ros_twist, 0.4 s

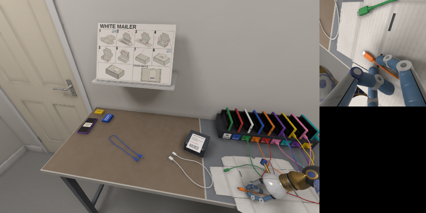R 390 -184 25, 11 55 -83, -17 -81 -56, 24, tips 0 28 102, 14 8 146, -14 8 147. Base. Camera 26 165 719, 79 13 -60, 17 -99 0

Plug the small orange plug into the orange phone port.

twist: {linear: {x: 0.007, y: 0.020, z: 0.006}, angular: {x: 0.00, y: -0.02, z: 0.18}}
gripper: {position: 0.024}
thumb: {thumb_x: 0.000, thumb_y: 0.000, thumb_z: 0.000}
index: {index_x: 0.000, index_y: 0.000, index_z: 0.000}
middle: {middle_x: 0.000, middle_y: 0.000, middle_z: 0.000}
cmd_vel: {linear: {x: 0.000, y: 0.000}, angular: {z: 0.000}}
